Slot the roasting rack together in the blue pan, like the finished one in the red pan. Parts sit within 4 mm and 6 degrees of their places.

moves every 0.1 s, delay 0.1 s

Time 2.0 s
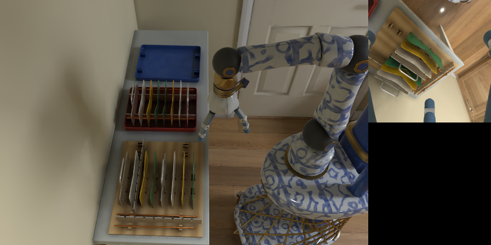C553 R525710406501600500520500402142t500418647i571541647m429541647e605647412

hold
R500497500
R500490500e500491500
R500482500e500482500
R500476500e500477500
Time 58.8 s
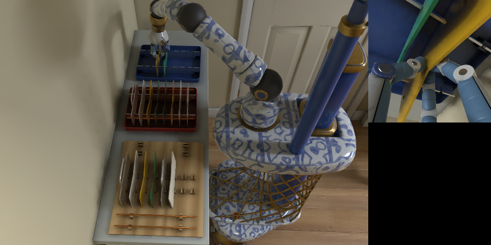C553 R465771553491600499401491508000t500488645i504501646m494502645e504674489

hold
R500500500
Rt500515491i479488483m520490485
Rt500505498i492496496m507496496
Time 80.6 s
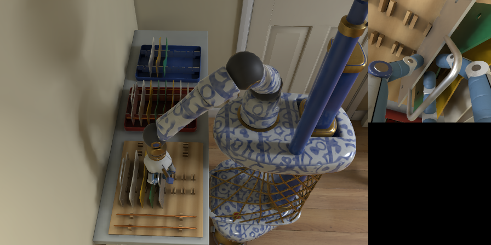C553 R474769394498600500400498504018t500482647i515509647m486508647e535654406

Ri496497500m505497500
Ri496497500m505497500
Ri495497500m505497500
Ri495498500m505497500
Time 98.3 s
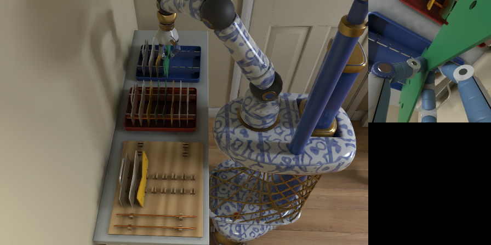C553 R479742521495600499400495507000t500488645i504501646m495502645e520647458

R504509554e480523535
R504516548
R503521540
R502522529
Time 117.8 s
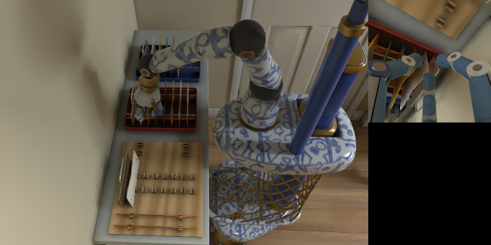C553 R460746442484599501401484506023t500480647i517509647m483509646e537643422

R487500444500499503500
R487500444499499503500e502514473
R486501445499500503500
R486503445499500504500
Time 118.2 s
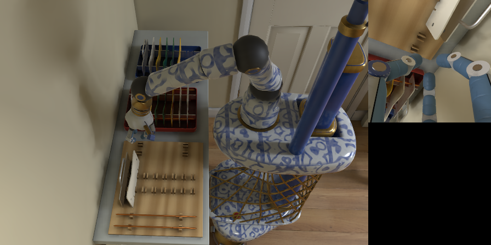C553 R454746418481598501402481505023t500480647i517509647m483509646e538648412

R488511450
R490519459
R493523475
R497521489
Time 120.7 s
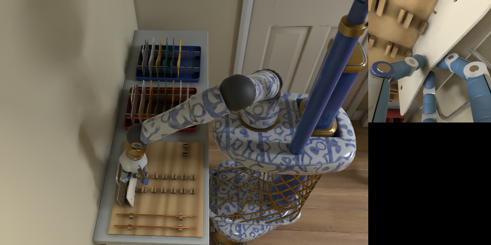C553 R448769395477597501403477505016t500484647i513508647m486508646e531665396

Ri496497500m504498500
Ri495497500m504498500
Ri495498500m504498500
Ri495497500m504498500
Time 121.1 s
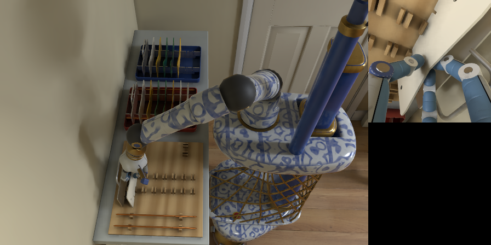C553 R448769395477597501403477505009t500483647i508505647m491505647e531665396

Ri496498500m504498500
Rt500502499i498499499m501499499
Rt500508497i491496494m508496495
Rt500516492i482490486m517491487
Rt500523487i474486478m526486479
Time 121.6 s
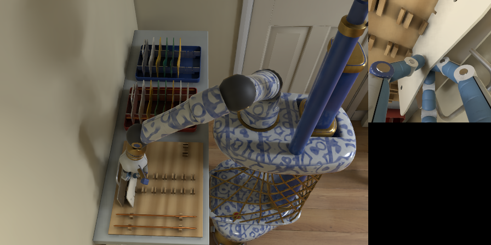C553 R448769395477597501403477505003t500485647i505502646m493502646e531665396

R499498500t500523486i473486477m527486478
R499489500t500521487m526487479
R500479500
R501473500500500499500
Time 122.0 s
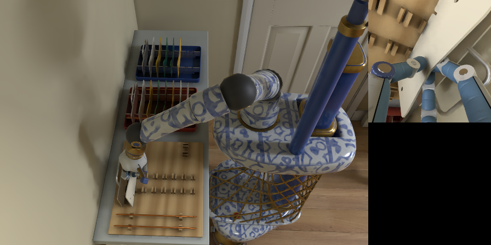C553 R448766395477597501403477505000t500487645i504501645m494502645e531664397

R501469500500500498500
R501461500500500495500
R503453502500500492500
R506450511500500491500e502487514
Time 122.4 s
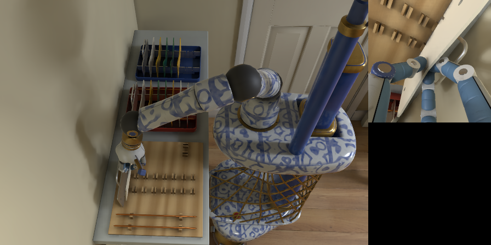C553 R449752395482598500402482505000t500488645i504501645m494501645e534659400

R509453522500500491500
R513466537500500494500
R515480549500500497500
R517492555
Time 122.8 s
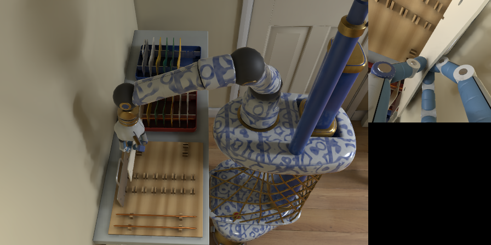C553 R453735406492600500400492505000t500488645i504501645m494501645e536652407

R517497556e510483524
R517499556
R517499556
R517499557501501500500
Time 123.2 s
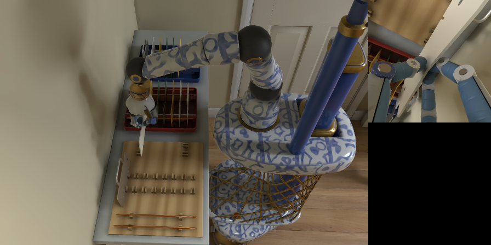C553 R461734429492600499400492505000t500488645i504501645m494501645e540644419

R517499557
R517499556e505491522
R517500556
R517500556
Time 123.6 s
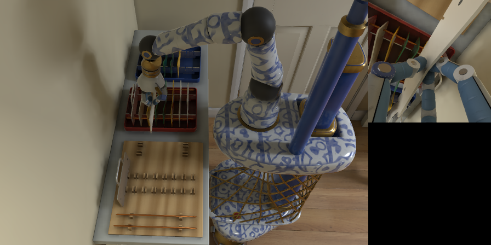C553 R468734452492600499400492505000t500488645i504501645m494501645e544639430

R517499557
R517499557
R517499556501501499500
R517499555e490502511
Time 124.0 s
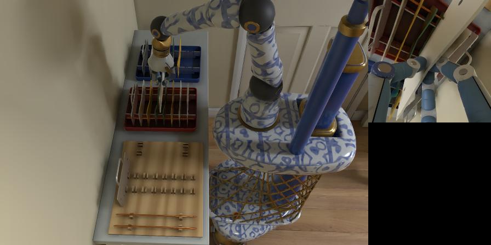C553 R476734476492600499400492505000t500488645i504501645m494501645e545636440

R517499556e486503510
R517500556e483504512
R517500556e481506514
R517500555e479507516
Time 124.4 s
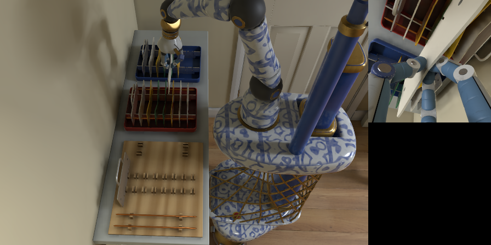C553 R483734499492600499401492506000t500488645i504501645m494501645e539637445

R517500555
R517500556
R517501556
R517503555
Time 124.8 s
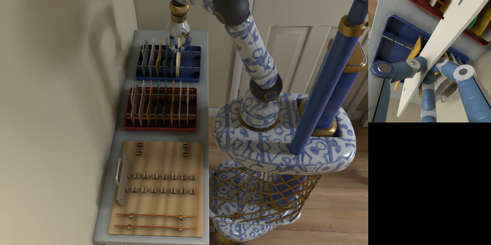C553 R490734522492600499401492506000t500488645i504501645m494501645e530641454

R516507554500501500500e476518533
R513515550
R510522543501500500500
R506522531
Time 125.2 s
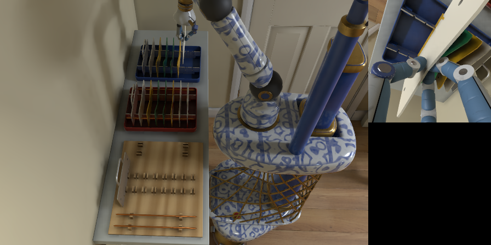C553 R496739544492600499401492507000t500488645i504501645m494501645e521648468

R503518519
R501511508
hold
hold
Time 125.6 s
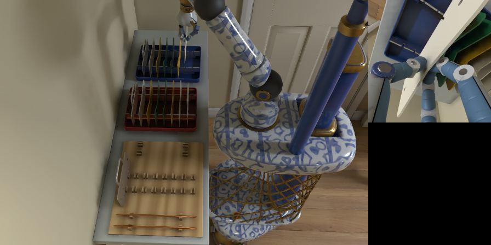C553 R497745551492600500401492506000t500488645i504501645m494501645e517654477

hold
hold
hold
R499509500499500499500
R498521500498501498500
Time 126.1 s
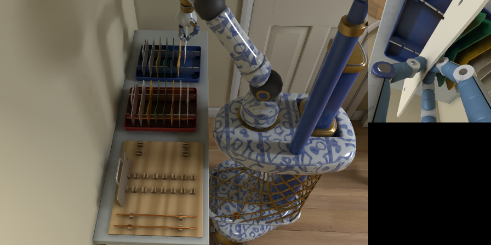C553 R497745551492600500401492506000t500488645i504501645m494501645e517653477

R498529500
R500531500e488514507
R501527499
R500521500500500499500
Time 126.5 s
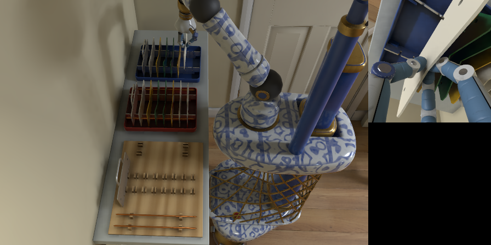C553 R497756551493600498400494507000t500488645i504501645m494501645e513658480

R500518500
R500517500500500500500
R500516499
R501514500
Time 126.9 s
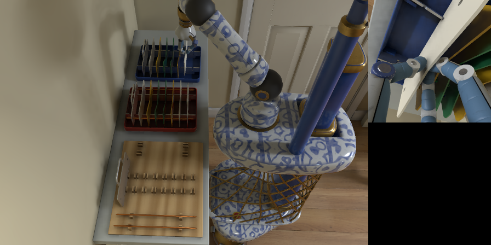C553 R496765551494600498400494507000t500488645i504501645m494501645e510662482

R500509500
hold
hold
Rt500516491i480489484m520490485
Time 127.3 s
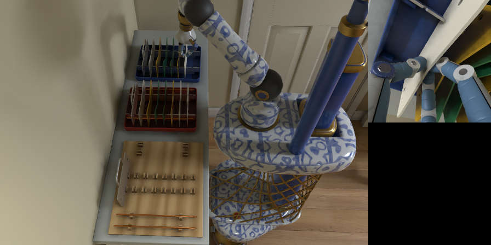C553 R497768551494600498400494507000t500488645i504501645m494501645e509664484

Rt500505498i493496496m507496496
Rt500499500i501500500m499500500
R500501500t500499500i501501500m499501500
Rt500499499i501501499m499501499
Rt500498499i501501499m499501499
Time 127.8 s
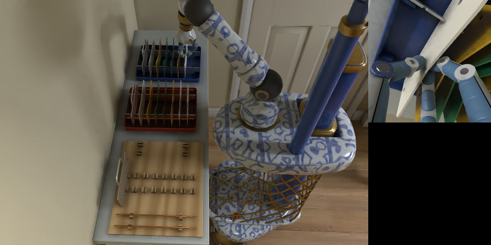C553 R497768551494600498400494507003t500485646i506502646m492502646e509664484

Rt500494500i506503500m494504500
Rt500492501i510506501m492506501
Rt500495501i509506501
Rt500500501m496504501
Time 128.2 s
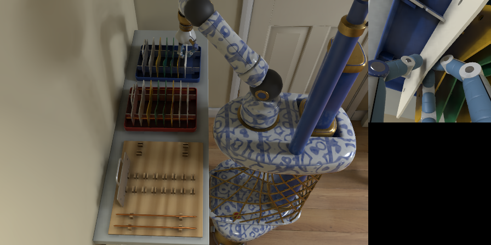C553 R497769551494600498400494507015t500479646i511505645m487506645e509664484

Rt500503501i503503501m498502501
hold
Rt500501500
hold
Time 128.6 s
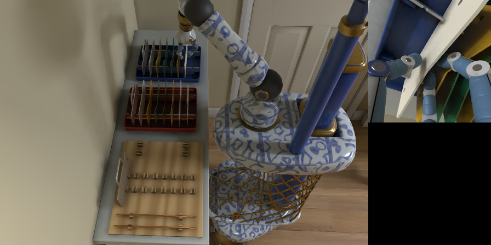C553 R497769551494600498400494507023t500480647i517510647m483509646e509664484

hold
R500489500t500497500i503502500m497502500
R500477499
R499465498500500498500i502501500
R498460495501500497500e504487482
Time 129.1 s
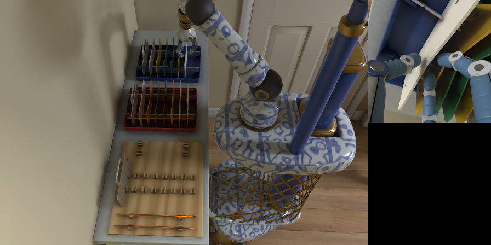C553 R497764551494600498400494507027t500478647i519511647m481510646e511662482

R493460483501499496500
R487466468501499496500
R483479456
R480492450
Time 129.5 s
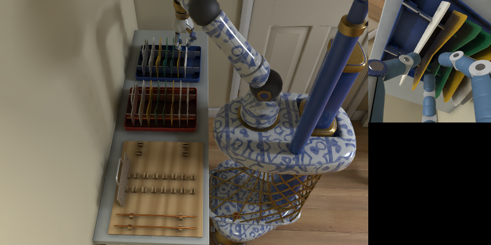C553 R494748544499600500400499507029t500477647i519511647m480511646e513655472

R479498447e508489464
R479499447e508491465
R480500447e509492467
R480500447e510492469
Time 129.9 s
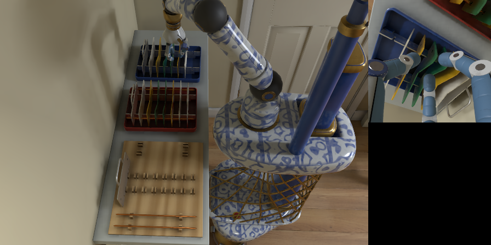C553 R485746522499600500400499506029t500477647i519511647m480511646e517649456

R480500447e511494471
R480500446499500501500e511495472
R479500447
R479499447
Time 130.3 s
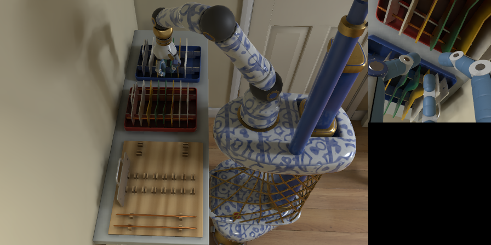C553 R477746500499600500400499506029t500477647i519511647m480511646e521646443

R480500447499499500500
R480500446
R480500447e505505475
R480500447
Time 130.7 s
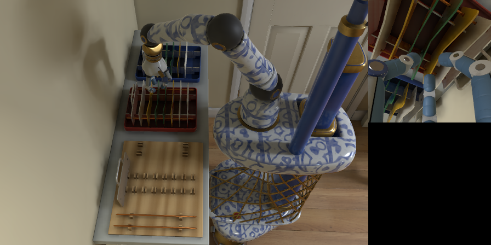C553 R468746478499600500400499506029t500477647i519511647m480511646e525646433

R480500446
R480500447
R480500447
R480500447e499511477
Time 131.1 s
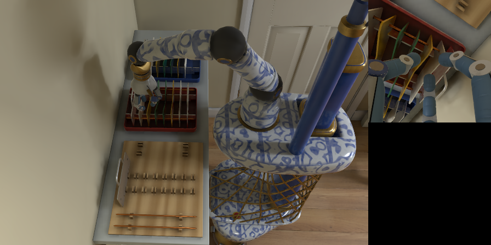C553 R460746455500600500400500506029t500477647i519511647m480511646e526649423

R480500447499499501500e498513476
R480501446
R480501447
R480500447
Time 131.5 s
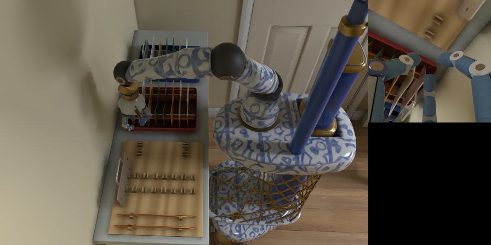C553 R451746433499600500400499505029t500477647i519511647m480511646e524655413

R480500447
R481501448e491522482
R482502450
R483503454
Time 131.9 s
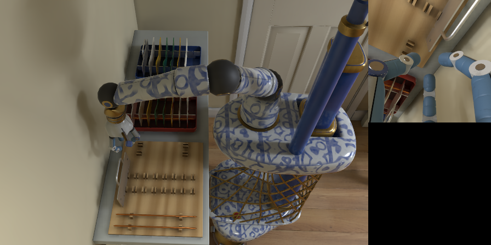C553 R443746411499600500400499505029t500477647i519511647m480511646e521663406

R487505466
R491507478
R496505490
R499502497
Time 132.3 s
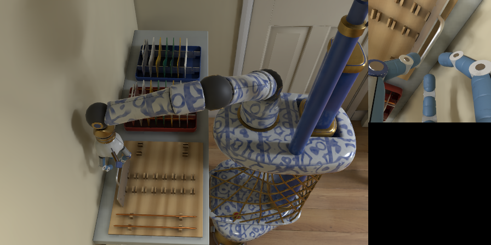C553 R437748396499600500400499505029t500477647i519511647m480511646e516671402

hold
hold
R500508501
R501516501
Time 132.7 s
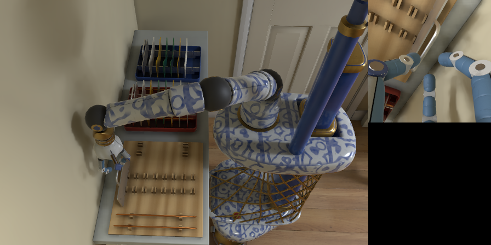C553 R437749395499600500400499505029t500477647i519511647m480511646e516671402

R501520501
R502519500
R502519500
R502519500e500508494
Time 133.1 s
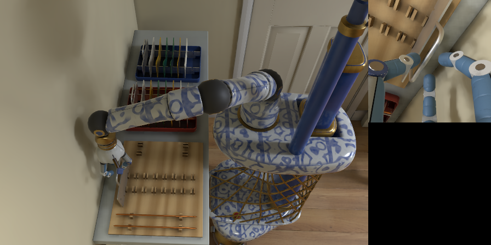C553 R437756395499600500400499505029t500477647i519511647m480511646e516673401

R503519500
R503518500
R502517500
R501515501
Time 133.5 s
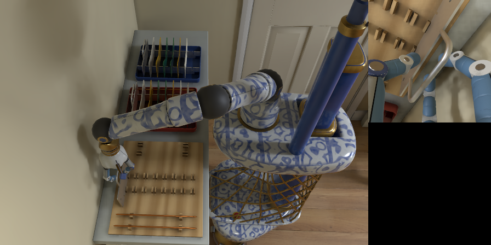C553 R438764395499600500400499505029t500477647i519511647m480511646e515676399

R501509500
R501503500
hold
hold
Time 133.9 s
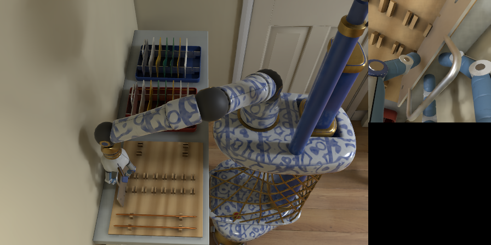C553 R438769395499600500400499505029t500477647i519511647m480511646e515678398

Rt500503500i497498500m502499500
Rt500506500i495497500m504498500
Rm504498500
Rt500506500i495497500m504498500
Rt500501500i495497500m504498500
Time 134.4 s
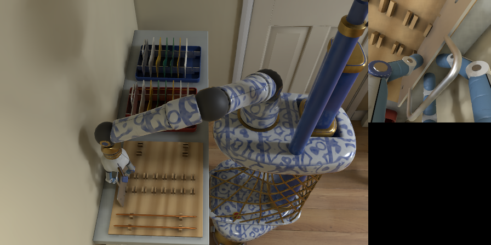C553 R438769395499600500400499505021t500482647i515509647m483509647e515678398

Ri495497500m504498500
Rt500500499i495497500m504498500
Ri495497500m504497500
Ri495497499m504497500
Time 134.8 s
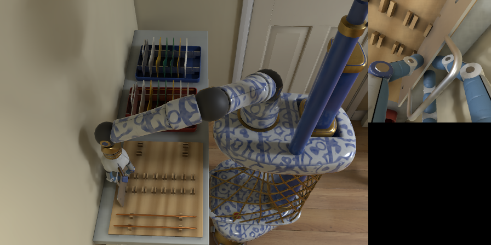C553 R438769395499600500400499505013t500482647i510506647m488507647e515678398

Ri495497500m505497500
Ri496498500m505498500
Rm505497500
Rt500504498i495498497m505498497
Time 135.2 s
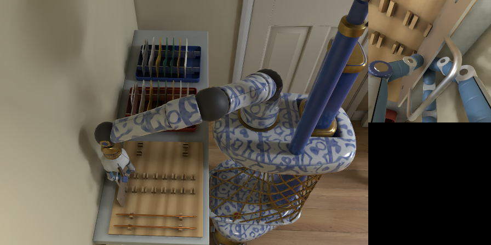C553 R438769395499600500400499505006t500482647i506503648m492504647e515678398

Rt500511495i486493490m513493491
Rt500519490i477488481m522488482
Rt500522487i472486476m527486477
R499498500
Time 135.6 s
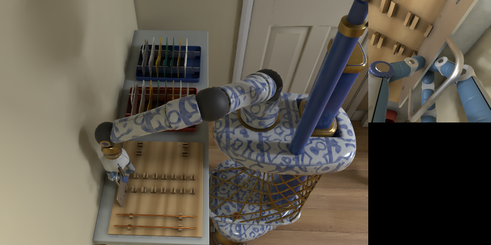C553 R439769395499600500400499505000t500486645i504500646m494501646e515678398

R499489500
R498480500
R499474500
R500470501500500501500
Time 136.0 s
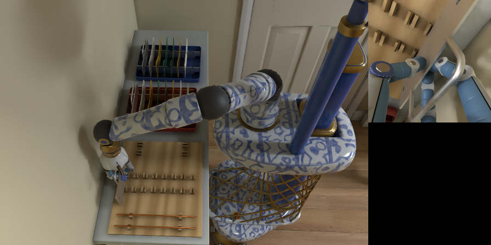C553 R438765395499600500400499505000t500487645i504500645m494501645e515676399

R502462500e510485503
R504455501500500502500e513482503
R506451508500500502500
R510452517501500502500
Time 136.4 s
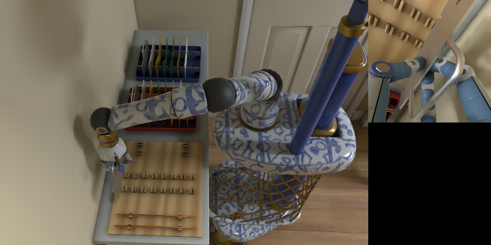C553 R439750395497600500400497505000t500487645i504500645m494501645e519670401

R516464531501500502500
R520478542
R522489550e518475518
R522496552e515479518
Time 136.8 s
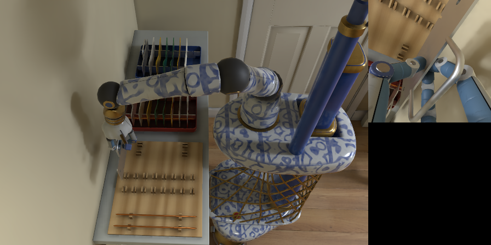C553 R445735407494600500400494505000t500487645i504500645m494501645e528657407

R522499553e513480519
R522500553e512481521
R522500553e511483522
R522499552e511485523
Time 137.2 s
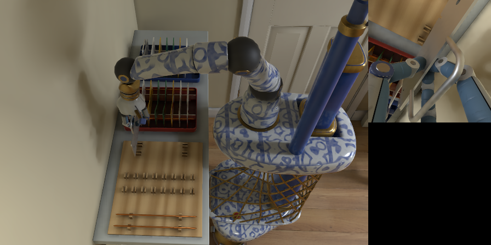C553 R454734428494600499400494505000t500487645i504500645m494500645e534648415

R522499553501501500500e510486523
R522499553e508488523
R522499553e507489523
R522499552
